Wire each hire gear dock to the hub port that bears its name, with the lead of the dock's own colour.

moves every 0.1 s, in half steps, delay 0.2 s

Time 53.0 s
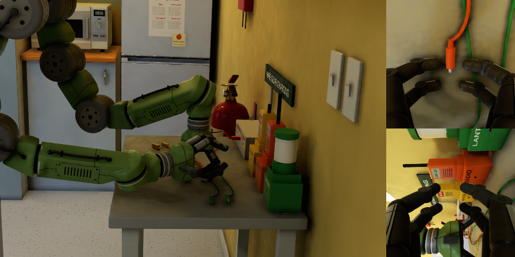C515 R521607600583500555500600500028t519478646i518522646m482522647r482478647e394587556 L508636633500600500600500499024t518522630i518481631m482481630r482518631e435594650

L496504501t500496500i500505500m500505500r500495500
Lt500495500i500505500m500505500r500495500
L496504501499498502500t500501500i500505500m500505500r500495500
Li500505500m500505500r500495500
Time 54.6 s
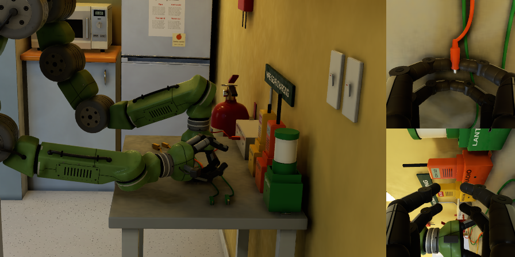C515 R521607600583500555500600500028t519478646i518522646m482522647r482478647e395587556 L508636633500600500600500501006t518517630i518494630m482494631r482505631e435594650

Lt500483490
hold
hold
R494500505500498500500 L496498501
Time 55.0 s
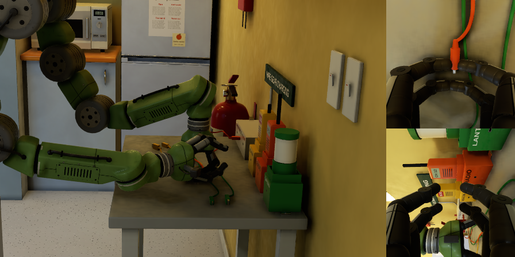C515 R521607600583500555500600500028t519478646i518522646m482522647r482478647e394587556 L508636633500600500600500501005t518515630i518495630m482494631r482505631e435594650

R491500510500494500500 L497488501
R484502516500488500500 L506472500500492500500
R478504522500484500500 L516460501500480500500
R470508528500478500500 L534450500500460500500
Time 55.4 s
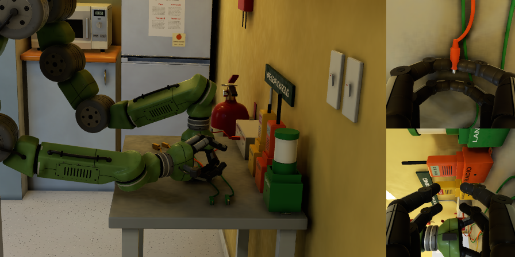C515 R520607602582500558500600500028t519478646i518522646m482522647r482478647e394587556 L508634634500600500600500501004t518515630i518494630m482494631r482505631e436594650

R467508532500474500500 L550446501500440500500
R468508534500474500500 L563446501500420500500
R468508536500474500500 L565450500500404500500
R470508537500474500500 L555456499500396500500
